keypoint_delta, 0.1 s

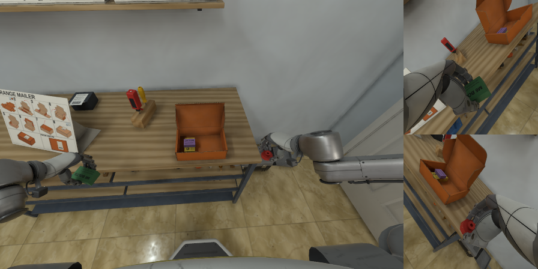R 273 552 355, -2 100 3, -43 -4 90, 32, tips 15 26 134, 25 74 135, 6 74 135, -11 68 131. L -442 552 264, 1 100 3, -29 3 -96, 44, tips 13 -19 134, 26 -79 135, 7 -79 135, -12 -79 132. Base. Head -3 50. Camera 1505, 0 77 64, 100 0 0

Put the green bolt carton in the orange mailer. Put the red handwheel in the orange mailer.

R499499500494500513507502486t498533489i497479493m500488496r500501500 L499500500505499513496500485t500464489i497520495m500511497r501506499 B498471506 E499500
